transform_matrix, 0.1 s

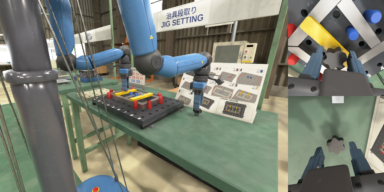R 484 -305 63, 0 0 -100, 99 16 0, 54. L 360 130 107, -1 -1 -100, -81 -59 1, 51. Base. Camera -187 -556 306, 69 66 -29, 69 -73 0
right matrix: -0.162 0.987 0.004 0.484 0.987 0.162 -0.005 -0.305 -0.005 0.003 -1.000 0.063; gripper: 0.054
left matrix: 0.591 -0.807 -0.012 0.360 -0.807 -0.591 -0.008 0.130 0.000 0.014 -1.000 0.107; gripper: 0.051
base: 0.000 0.000 0.000

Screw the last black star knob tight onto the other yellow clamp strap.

left matrix: 0.881 -0.474 -0.008 0.360 -0.474 -0.881 -0.003 0.130 -0.005 0.007 -1.000 0.107
